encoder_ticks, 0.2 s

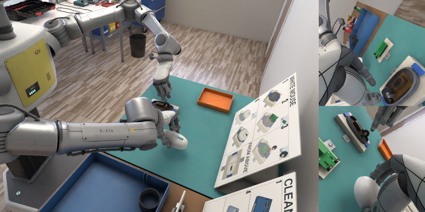R joints 96 56 -104 84 -48 26 118, 725 -98 58, 39 -2 -92, 20 98 7, 52, tips 13 16 134, 26 83 135, 7 84 135, -11 46 60. L joints 93 62 -97 90 -38 38 91, 665 98 87, 40 -12 -91, 20 98 -4, 7, tips 16 -34 134, 17 -67 136, 7 -47 80, -11 -44 71. Torso joints 530. Base. Camera 783 -653 661, -15 76 -64, 97 23 5
3144,2690,866,2999,1501,2342,3389,52,13,16,134,26,83,135,7,84,135,-11,46,60,3112,2754,942,3071,1615,2478,3081,7,16,-34,134,17,-67,136,7,-47,80,-11,-44,71,530,0,0,2048

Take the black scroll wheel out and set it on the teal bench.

3144,2690,866,2999,1500,2342,3390,36,14,38,130,25,72,133,6,74,133,-11,46,60,3110,2754,942,3070,1615,2479,3078,7,16,-34,135,16,-67,136,6,-47,80,-11,-44,71,530,0,0,2048
